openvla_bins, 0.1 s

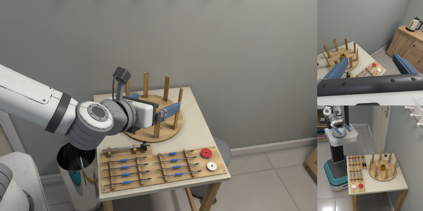R -11 -7 666, 52 -19 84, 85 20 -48, 110. Camera 880, 6 -72 -69

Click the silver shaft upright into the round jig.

127 134 133 128 128 128 255
